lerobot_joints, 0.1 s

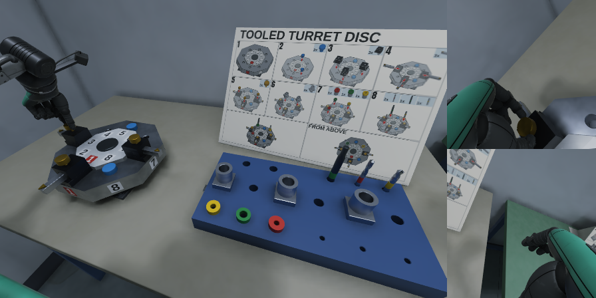R joints 115 87 -56 118 84 -112 48, 372 -401 306, 0 1 -100, 90 -43 0, 96, tips 15 -12 123, 21 106 124, 4 106 125, -13 107 122, -28 104 102. L joints 117 86 -100 88 55 -88 75, 472 624 102, 0 0 -100, -27 -96 0, 15, tips 14 -25 124, 16 -65 125, 7 -44 68, -10 -42 61, -22 -41 56. Torso joints 220. Base. Head 17 32. Camera 153 26 385, 72 25 -65, 29 -96 -5
{"right_j1.pos": 115.4, "right_j2.pos": 87.4, "right_j3.pos": -56.0, "right_j4.pos": 118.2, "right_j5.pos": 83.9, "right_j6.pos": -112.0, "right_j7.pos": 48.2, "right_grip.pos": 100, "right_thumb_x.pos": 15.0, "right_thumb_y.pos": -12.0, "right_thumb_z.pos": 123.1, "right_index_x.pos": 21.1, "right_index_y.pos": 105.6, "right_index_z.pos": 124.2, "right_middle_x.pos": 4.0, "right_middle_y.pos": 106.3, "right_middle_z.pos": 125.3, "right_ring_x.pos": -12.5, "right_ring_y.pos": 106.7, "right_ring_z.pos": 121.6, "right_little_x.pos": -28.1, "right_little_y.pos": 104.4, "right_little_z.pos": 102.2, "left_j1.pos": 116.9, "left_j2.pos": 85.7, "left_j3.pos": -100.5, "left_j4.pos": 87.8, "left_j5.pos": 55.3, "left_j6.pos": -88.2, "left_j7.pos": 74.8, "left_grip.pos": 15, "left_thumb_x.pos": 14.4, "left_thumb_y.pos": -24.6, "left_thumb_z.pos": 124.3, "left_index_x.pos": 15.5, "left_index_y.pos": -64.5, "left_index_z.pos": 124.8, "left_middle_x.pos": 6.6, "left_middle_y.pos": -44.5, "left_middle_z.pos": 68.4, "left_ring_x.pos": -9.8, "left_ring_y.pos": -42.0, "left_ring_z.pos": 61.5, "left_little_x.pos": -21.7, "left_little_y.pos": -41.0, "left_little_z.pos": 55.8, "t1.pos": 220.2, "forward.pos": 0.0, "left.pos": 0.0, "turn_left.pos": 0.0, "pan.pos": 17.2, "tilt.pos": 31.8}

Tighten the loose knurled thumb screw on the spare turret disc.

{"right_j1.pos": 115.4, "right_j2.pos": 87.3, "right_j3.pos": -56.0, "right_j4.pos": 118.2, "right_j5.pos": 83.9, "right_j6.pos": -112.1, "right_j7.pos": 48.3, "right_grip.pos": 100, "right_thumb_x.pos": 14.9, "right_thumb_y.pos": -12.0, "right_thumb_z.pos": 123.1, "right_index_x.pos": 21.1, "right_index_y.pos": 105.6, "right_index_z.pos": 124.3, "right_middle_x.pos": 3.9, "right_middle_y.pos": 106.3, "right_middle_z.pos": 125.3, "right_ring_x.pos": -12.6, "right_ring_y.pos": 106.7, "right_ring_z.pos": 121.6, "right_little_x.pos": -28.1, "right_little_y.pos": 104.3, "right_little_z.pos": 102.2, "left_j1.pos": 116.9, "left_j2.pos": 85.6, "left_j3.pos": -100.5, "left_j4.pos": 87.7, "left_j5.pos": 55.3, "left_j6.pos": -88.1, "left_j7.pos": 74.8, "left_grip.pos": 0, "left_thumb_x.pos": 13.4, "left_thumb_y.pos": -38.6, "left_thumb_z.pos": 121.3, "left_index_x.pos": 17.5, "left_index_y.pos": -51.6, "left_index_z.pos": 121.8, "left_middle_x.pos": 6.6, "left_middle_y.pos": -44.6, "left_middle_z.pos": 67.9, "left_ring_x.pos": -9.8, "left_ring_y.pos": -42.0, "left_ring_z.pos": 61.5, "left_little_x.pos": -21.5, "left_little_y.pos": -41.0, "left_little_z.pos": 55.9, "t1.pos": 220.2, "forward.pos": 0.0, "left.pos": 0.0, "turn_left.pos": 0.0, "pan.pos": 17.1, "tilt.pos": 31.8}
